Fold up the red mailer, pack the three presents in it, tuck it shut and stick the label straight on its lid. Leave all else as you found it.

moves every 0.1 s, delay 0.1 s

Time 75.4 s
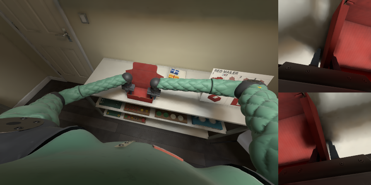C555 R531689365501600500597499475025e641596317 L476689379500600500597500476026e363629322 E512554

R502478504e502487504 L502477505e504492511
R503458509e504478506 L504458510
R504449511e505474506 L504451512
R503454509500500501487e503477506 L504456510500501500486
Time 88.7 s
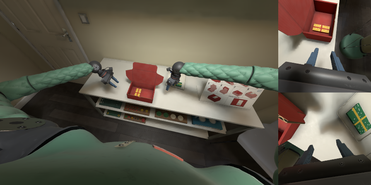C555 R570663380500600500574500567073e664569304 L452654378558581492475509404040e325589302 E512554

R538496550500478499500e491494512
R538495550501478500500e488497515
R538496550501478500500e487499515
R535496546501480500500e484502518
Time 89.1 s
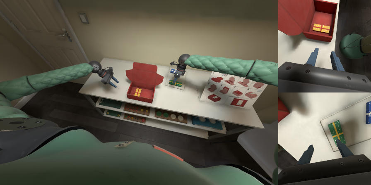C555 R587662402500600500548500588073e662566306 L452654378558581492475509404040e325589302 E512554

R522497527501488500500
R507498508
R501499499
R500498498500500499500
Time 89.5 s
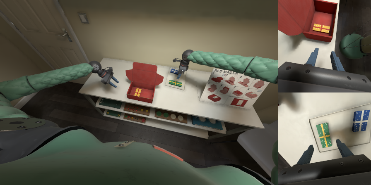C555 R594661412500600501535500594073e659565309 L452654378558581492475509404040e324589301 E512554

hold
hold
hold
hold
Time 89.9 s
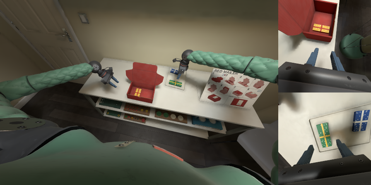C555 R594661412500600500535500594073e659565310 L452654378558581492475509404040e325589301 E512554

hold
R500500499
hold
R501499499
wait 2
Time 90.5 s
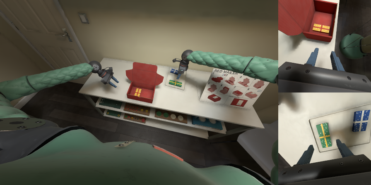C555 R594661412500600500535500594073e659565310 L452654378558581492475509404040e325589301 E512554

R502519497500500500497
R504539496500501500496
R505545496e489525506
R504540498501501500500e488521507
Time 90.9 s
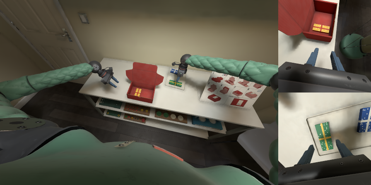C555 R595672411500600500536500593069e658570310 L452654378558581492475509404040e325589302 E512554

R501533499
R501527498
R501514498
R501504498
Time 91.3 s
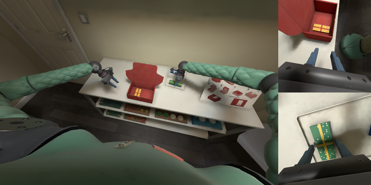C555 R596687411500600500536500593069e655578311 L452654378558581492475509404040e325589301 E512554

hold
R500498499500500500496
hold
hold
R501499499500500500496
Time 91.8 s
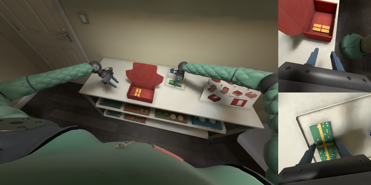C555 R596687411501600500536499593065e655578311 L452654378558581492475509404040e325589301 E512554

hold
R501499499500500501496
hold
R501498499500500500496
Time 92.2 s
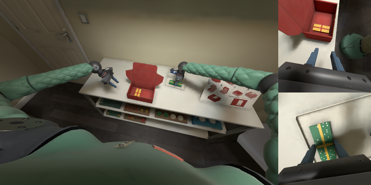C555 R596687411500600500536500593057e655579311 L452654378558581492475509404040e325589301 E512554

R500498499
R500498499501500500496
hold
R501498498500500500500
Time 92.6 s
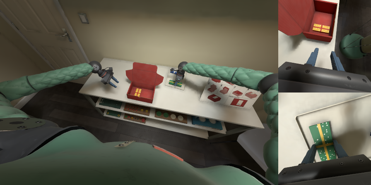C555 R596687411500600501536499593054e655579311 L452654378558581492475509404040e325589301 E512554

hold
hold
R500477499
R500454498e505480501
R499443495500501500500e507473500
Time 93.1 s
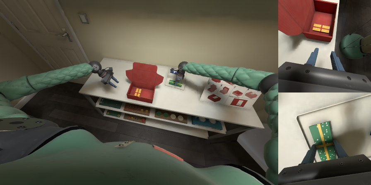C555 R596684411500600500536500593054e656577310 L452654378558581492475509404040e324589301 E512554

R495448488500503500500e507477498
R486466473500510500500e509489492
R477485458500518501500e509498490
R472496450500522501500e509502489
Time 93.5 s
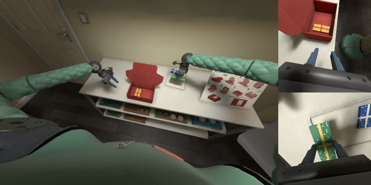C555 R593664405501600501543499590054e662567307 L452654378558581492475509404040e325589301 E512554

R470498447499523501500e507503491
R470500445499523500500
R469500445500523500500
R467500449500523501500
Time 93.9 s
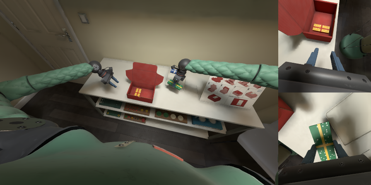C555 R580663383500600501570499571054e667566300 L452654378558581492475509404040e324589302 E512554

R465499457499523501500e496511503
R460499469499523500500e487510515
R455499484500523500500e478512525
R447499498500523501500
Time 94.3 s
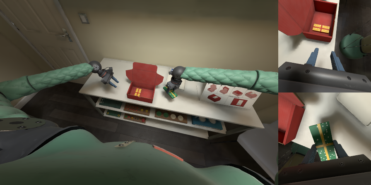C555 R564663366501600501590499543054e666571301 L452654378558581492475509404040e324589302 E512554

R444498508500523501500
R442497513500523501500e456517540
R441497514500523500500e451515541
R442497515500523500500e451516537
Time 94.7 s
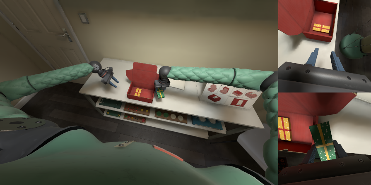C555 R540663368500600500600500509054e652577315 L452654378558581492475509404040e325589302 E512554

R445500514501521501500e451518532
R458513510501516501500e460521522
R478529505501509500500e473525510
R491541502e481527503
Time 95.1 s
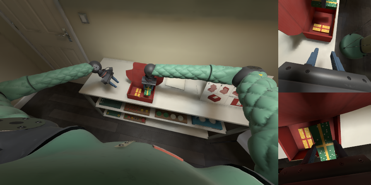C555 R518665374500600500598500479054e634584328 L453654378558581492475509404040e326589302 E512554

R499545500500501501500e487526499
R502539499e490522498
R501529499501500500511e491518498
R500514499e493509500
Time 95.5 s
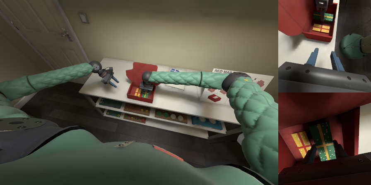C555 R516683374500600500597500475054e628594328 L453654378558581492475509404040e325589302 E512554

hold
hold
hold
hold
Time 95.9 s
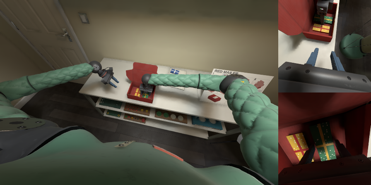C555 R516687374500600501597500476065e627596328 L453654378558581492475509404040e325589302 E512554

hold
hold
R501498499
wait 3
R501476499
R501453499500500500515
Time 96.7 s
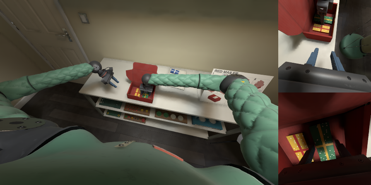C555 R516687374500600501597500476065e628596327 L453654378558581492475509404040e325589302 E512554

R502444499e507473506
R508450496500499500500e509473504
R529469491499493500500e524478491
R552487485499487500500
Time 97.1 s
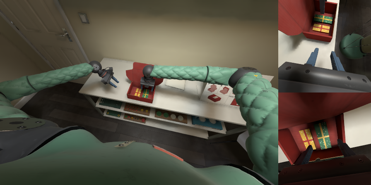C555 R518665374500600501597500478080e632585329 L453654378558581492475509404040e326589302 E512554

R564497482500484500500
R564499481500483500500e545489464
R562498482500484500500e541486464
R561498485500484500500e538486463
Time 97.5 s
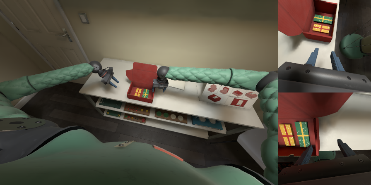C555 R544664367500600501600500501080e652579314 L453654378558581492475509404040e325589302 E512554

R556498496500484499500e530487469
R548498509499484499500e519488480
R541498527499483500500e507491493
R533497543500483500500e498492505
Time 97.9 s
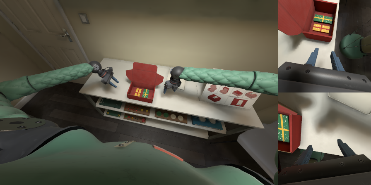C555 R567663368500600500597500526080e666572301 L452654378558581493475509404040e325589302 E512554

R527497553500484500500e489494516
R524497558500484499500
R523497560501484499500
R523497560501484500500e477501526
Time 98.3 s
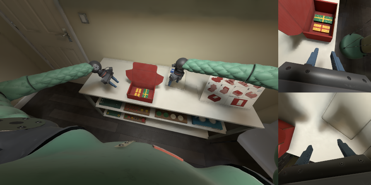C555 R578662391500600500588500548080e664569304 L452654378558581492475509404040e325589302 E512554

R523496560501483500500e475501527
R523496559501484500500e471503530
R523498560501484500500e467505532
R523497560501484499500
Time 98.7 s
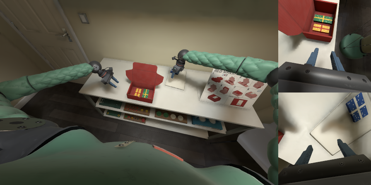C555 R588662417500600500574500568080e655568314 L452654378558581492475509404040e325589302 E512554

R523497561501483499500
R522497558501484500500
R522497557501484500500e447511537
R520498553501485499500e440510537
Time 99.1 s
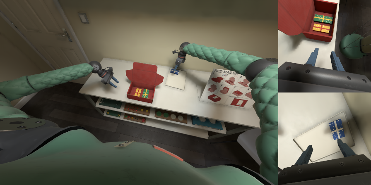C555 R598661443499600500555501584080e641571325 L452654378558581492475509404040e325589301 E512554

R513497537501490499500
R505498513
hold
hold
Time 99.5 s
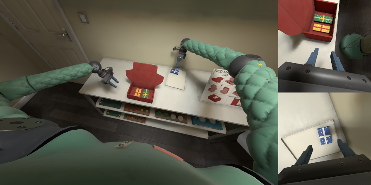C555 R603661456500600500545500590080e627572334 L453654377558581492475509404040e325589300 E512554

hold
hold
hold
R498500499
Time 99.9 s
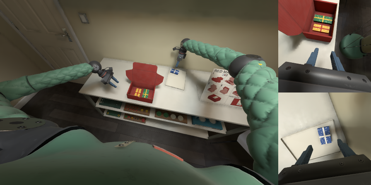C555 R603661456500600500545500589080e627572335 L452654378558581492475509404040e325589301 E512554

hold
hold
hold
hold
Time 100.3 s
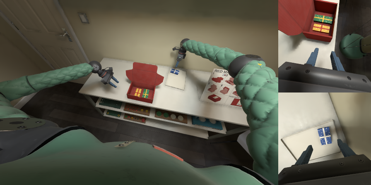C555 R602661456500600500545500589080e627573334 L453654377558581492475509404040e325589301 E512554

R502519498500500500496
R503539498500501500500
R503547498
R503540499501501500496e468527509
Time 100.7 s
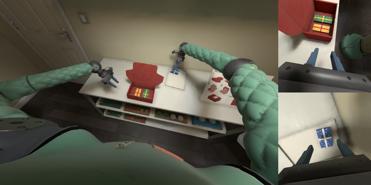C555 R603672456500600500545500589076e624578335 L452654378558581492475509404040e325589301 E512554

R502533498
R501526497
R500515497
R501503498
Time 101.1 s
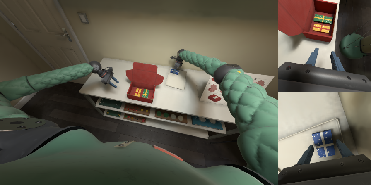C555 R603687456500600500546500589072e617586336 L452654377558581492475509404040e325589301 E512554

hold
R500498498500500500496
hold
hold
R500498498500500500496
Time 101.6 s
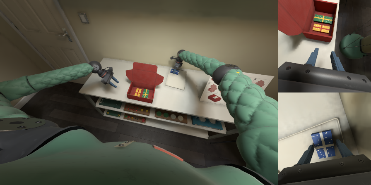C555 R604687456500600500546500589068e616587336 L453654377558581492475509404040e325589301 E512554

hold
R500498498500500500496
hold
R500498497500500500496
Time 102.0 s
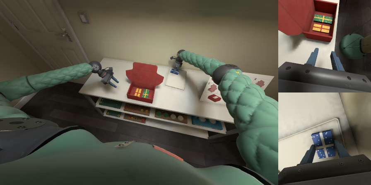C555 R604687456500600500546500589060e616587336 L453654377558581492475509404040e325589301 E512554

hold
R501498498500500500496
hold
hold
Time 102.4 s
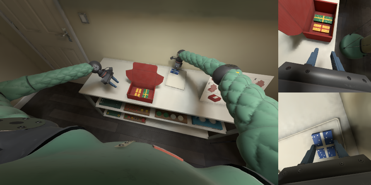C555 R604687456500600500546500589057e616587336 L453654377558581492475509404040e325589301 E512554

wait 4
R501497497
hold
hold
hold
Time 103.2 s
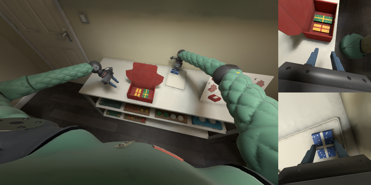C555 R604687456500600500546500589057e616587336 L453654377558581492475509404040e325589301 E512554

R501475498
R501453498
R500443494501501500500e515472501
R495448486500502500500e518473496
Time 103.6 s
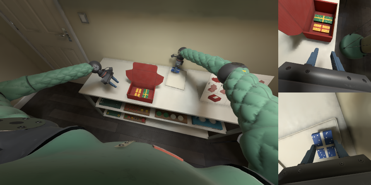C555 R604678456500600500546500589057e622582335 L453654377558581492475509404040e325589301 E512554

R488464471500508500500e525482490
R479484455500514501500e531492482
R476496446500516501500e531497479
R474498442499517501500e527497480
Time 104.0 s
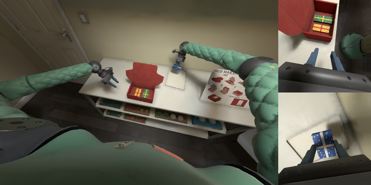C555 R598663445501600501556499583057e638571328 L452654377558581492475509404040e325589301 E512554

R473499442499517501500e523500481
R472499442499516501500e520502482
R473500441499516501500e517502484
R473500441500517500500e515502485
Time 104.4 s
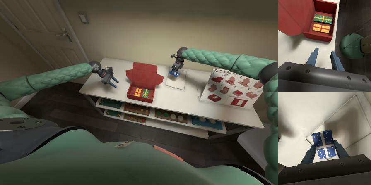C555 R587662420500600501574499567057e651569317 L452654378558581492475509404040e324589301 E512554

R474500442500517500500e513504486
R473500442499517501500e511506487
R473500442499517501500e509508488
R473500442499517501500e507508490
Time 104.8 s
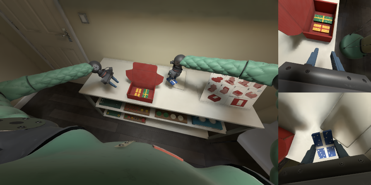C555 R575663396501600501589499546057e660569309 L452654378558581492475509404040e325589302 E512554

R470500445500517500500e503508495
R468499452500517500500e497510501
R461499466499516501500e488512511
R454499479499516501500e477513522
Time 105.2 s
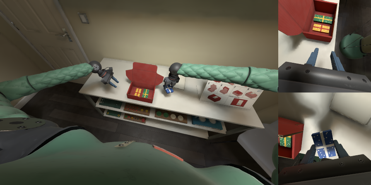C555 R562663374501600501597499523057e662571305 L452654378558581492475509404040e325589302 E512554

R448499494500516500500e467515531
R440498504500517500500e458515538
R438497509500517501500e454515538
R440498510500516501500e450516536
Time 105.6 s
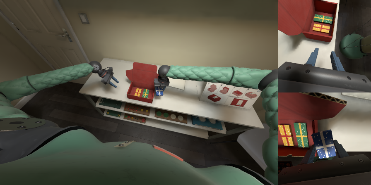C555 R540663370501600500600499498057e650577317 L452654378558581492475509404040e325589302 E512554

R450505508501513500500e456517528
R459514507501511500500e460520522
R478529504501506501500e474523510
R492541500500502501500e483527502
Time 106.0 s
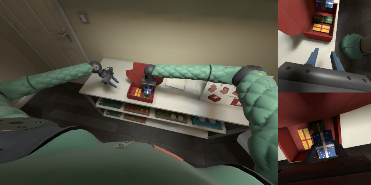C555 R518666374501600500597499477057e633583329 L453654378558581492475509404040e326589302 E512554

R502539499e490523498
R503530499501500500510
R501515499
R500504499
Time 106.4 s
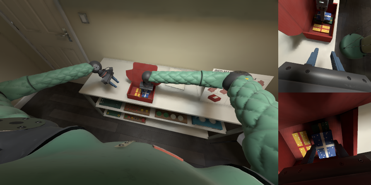C555 R516682374500600500597500476057e628592328 L453654378558581492475509404040e325589302 E512554

R500498499500500500500
hold
hold
hold
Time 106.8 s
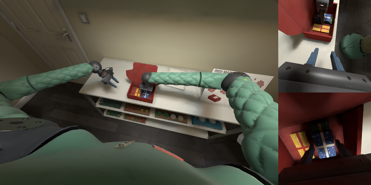C555 R515684374500600500597500475067e628593328 L453654378558581492475509404040e325589302 E512554

hold
hold
R501499500
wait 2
R501498499
hold
R501495499 L503499498
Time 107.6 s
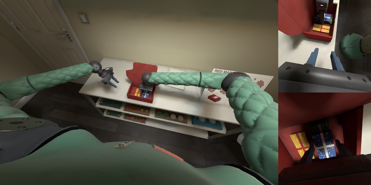C555 R516684374500600500597500476067e628593328 L453654378558581492475509404040e325589302 E512554

R501477499 L515505491498500499500
R501457499500499500497e504480505 L527510483496500498497
R501448501500496501500e504473507 L534513479495500497500
R500449503500490502492e504473506 L534513480496500497500
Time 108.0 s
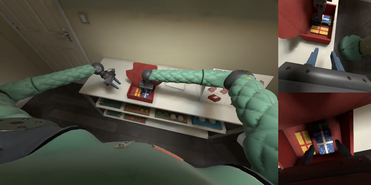C555 R516674375500600501597500476066e630588329 L459657374559580490475506403040e328594303 E512554

R500451508501480503500e504474505 L535514480496500497500
R500454511502472503494e504475504 L532512481496500498500
R501456513502468504500e502476504 L520507487497500499500
R501455514502467505493e503475503
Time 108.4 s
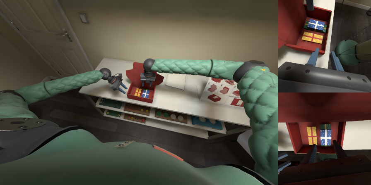C555 R515654378496600502600504503052e633576330 L473663367562577485475501403037e334604307 E512554

R500457513502468505500
R500456513502468504493
R500455513502467504500
R501457513502468504494 L501499499
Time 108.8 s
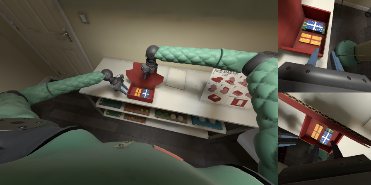C555 R515635384489599501586509550038e636565331 L474663365562577484475500403037e334605307 E512554

R501457514502467505500e496485504
R501461517502467505500e494487505
R500472529502467504500
R499485535502470504500
